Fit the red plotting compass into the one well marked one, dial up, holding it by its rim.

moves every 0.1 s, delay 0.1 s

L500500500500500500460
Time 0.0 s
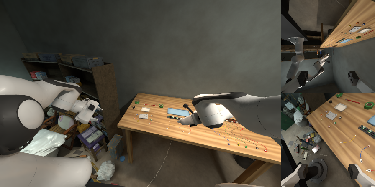C528 R578629383442568545576526559080e593537260 L425619386585553505498494600080e416537282

L505502502501501501460
L513506505502504503460
L525512511503507506500
L536518516505510509469
L543521518506512511500
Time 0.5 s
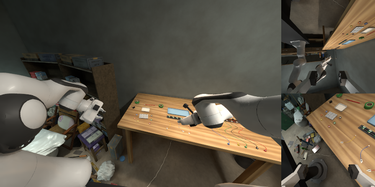C528 R578629383442568545576526559080e593537260 L433622389581558500506491599040e416537285

L545522519507513512500
L545521519507513511500
L546521519507512511500
L545522520507512512500
L545522520507512512500
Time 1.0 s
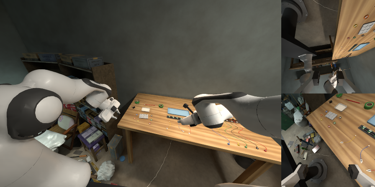C528 R578629383442568545576526559080e593537260 L457634399566574490534483593033e419537299

L545522520508512511500
L545521519508513511500
L545521520507513511500
L545522521507512511500
L545523520508512511500
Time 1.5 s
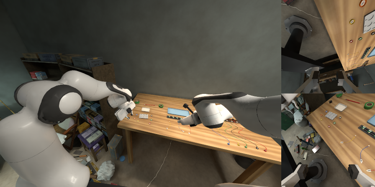C528 R578629383442568545576526559080e592537260 L481646410545588486559482579033e425541317

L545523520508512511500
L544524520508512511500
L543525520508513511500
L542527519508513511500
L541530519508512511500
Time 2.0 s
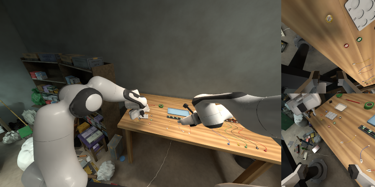C528 R578629383442568545576526559080e593537260 L505659421523597489579488559033e436552336

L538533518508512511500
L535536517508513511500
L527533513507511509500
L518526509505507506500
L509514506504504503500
